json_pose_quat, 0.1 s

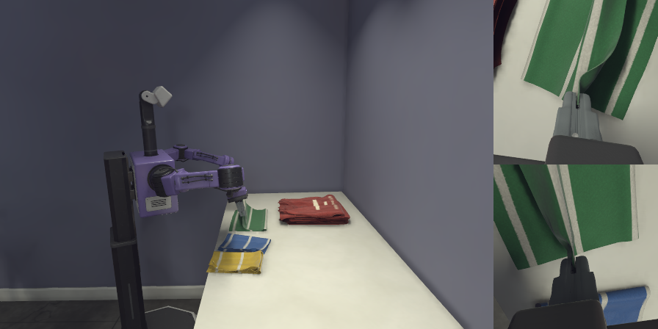R 442 -151 888, 21 -11 -97, 86 -45 24, 3. L 538 96 901, 23 -50 -83, -87 27 -40, 2. Base. Camera -111 -1563 1456, 37 90 -21, 92 -39 -3
{"right": {"position": [0.442, -0.151, 0.888], "rotation": [0.102, 0.849, 0.515, 0.065], "gripper": 0.003}, "left": {"position": [0.538, 0.096, 0.901], "rotation": [0.045, 0.534, -0.795, 0.284], "gripper": 0.002}, "base": [0.000, 0.000, 0.000]}

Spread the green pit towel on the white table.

{"right": {"position": [0.427, -0.143, 0.861], "rotation": [0.116, 0.847, 0.514, 0.075], "gripper": 0.004}, "left": {"position": [0.521, 0.104, 0.866], "rotation": [0.029, 0.537, -0.786, 0.307]}}
